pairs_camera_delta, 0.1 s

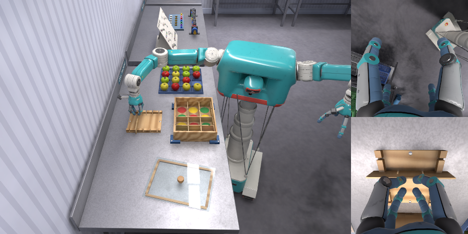R -225 -29 1505, 1 76 66, 72 -46 52, 22, tips 0 -18 123, 18 0 123, 0 18 123, -18 0 124. L 703 33 1113, 0 75 67, -94 -23 25, 126, tips 0 73 123, 73 0 123, 0 -73 123, -73 0 123. Base. Camera 1067, 0 -74 -67

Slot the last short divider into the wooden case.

R: position x=+0 y=+2 z=+2 rotation rx=+0.0 ry=-0.1 rz=+0.0 grip=-1 thumb thumb_x=+0 thumb_y=+0 thumb_z=+0 index index_x=+0 index_y=+0 index_z=+0 middle middle_x=+0 middle_y=+0 middle_z=+0 ring ring_x=+0 ring_y=+0 ring_z=+0 | L: position x=+0 y=+0 z=+0 | base forward=+0 left=+0 turn_left=+0.0
